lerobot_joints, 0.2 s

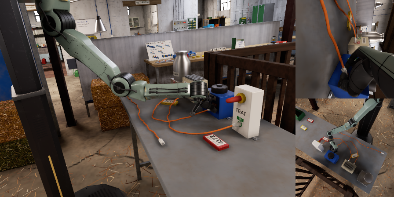R joints 51 38 54 57 -82 -144, 658 -417 48, 71 -23 -67, 31 95 0, 4, tips 25 39 128, 24 70 131, 8 54 76, -14 51 68. Torso joints 680. Base. Camera -130 -1015 482, 51 79 -34, 82 -57 -9
{"j1.pos": 51.1, "j2.pos": 38.3, "j3.pos": 53.8, "j4.pos": 56.7, "j5.pos": -81.5, "j6.pos": -143.8, "grip.pos": 3, "thumb_x.pos": 24.9, "thumb_y.pos": 39.2, "thumb_z.pos": 128.4, "index_x.pos": 24.1, "index_y.pos": 70.4, "index_z.pos": 131.1, "middle_x.pos": 8.4, "middle_y.pos": 53.6, "middle_z.pos": 75.9, "ring_x.pos": -14.0, "ring_y.pos": 51.4, "ring_z.pos": 67.7, "t1.pos": 680.3, "forward.pos": 0.0, "left.pos": 0.0, "turn_left.pos": 0.0}

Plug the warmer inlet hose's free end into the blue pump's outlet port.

{"j1.pos": 51.0, "j2.pos": 38.3, "j3.pos": 53.9, "j4.pos": 56.7, "j5.pos": -81.3, "j6.pos": -143.8, "grip.pos": 0, "thumb_x.pos": 24.9, "thumb_y.pos": 38.2, "thumb_z.pos": 128.4, "index_x.pos": 24.1, "index_y.pos": 70.4, "index_z.pos": 132.1, "middle_x.pos": 8.4, "middle_y.pos": 53.6, "middle_z.pos": 76.0, "ring_x.pos": -14.0, "ring_y.pos": 51.4, "ring_z.pos": 67.8, "t1.pos": 680.3, "forward.pos": 0.0, "left.pos": 0.0, "turn_left.pos": 0.0}
